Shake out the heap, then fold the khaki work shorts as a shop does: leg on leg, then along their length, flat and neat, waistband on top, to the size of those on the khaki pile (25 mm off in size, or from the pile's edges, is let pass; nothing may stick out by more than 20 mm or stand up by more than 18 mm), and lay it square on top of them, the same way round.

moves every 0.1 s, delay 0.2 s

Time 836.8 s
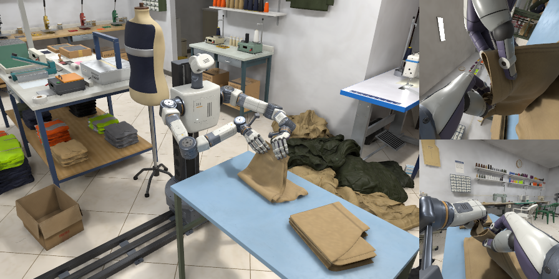C527 R574710636565562456489450414001t514538626i523553627m504555627r487548622l472549609e472716649 L588710614509565425569550552001t516462624i522445626m504446626r488452622l472451609e600705742

R516523509492497513500 L517524509497497515500
R516522509491497513500 L516524509498497516500
R515524508491497513500 L516525508498497517500
R514524508491497512500 L514525507498497517500
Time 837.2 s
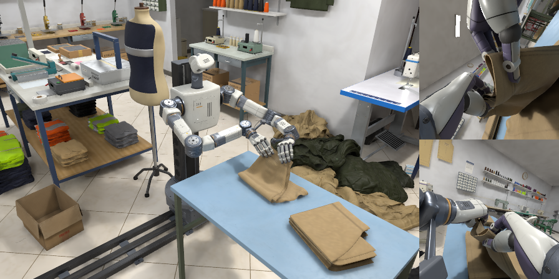C527 R581720640554567449501439421001t515538626i523553627m504555627r487548622l472549609e479715652 L595720618498561421556566550001t516462624i522445626m504446626r488452622l472451609e599716746

R513525507492496512500 L513526506498496517500
R512525507492495512500e511500507 L511526505499496516500
R511526506491495512500e509499506 L511526505500495516500
R509523505492495510500 L510523504501496514500
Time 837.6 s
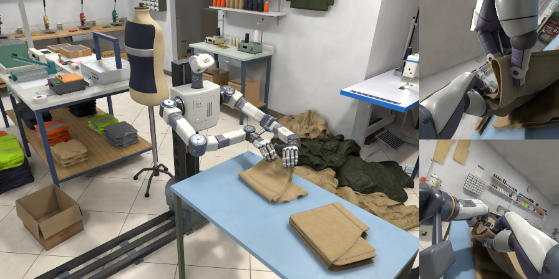C527 R586729643545569443515432429001t515538626i523554627m504555627r487548622l472549609e484716656 L600729620489557419538578550001t516462624i522445626m504446626r488452622l472451609e595727748

R507520504493495509500 L507520503501496512500
R505515503495496507500 L505515502501497509500
R504512501496497505500 L503512501501497507500
L503506501
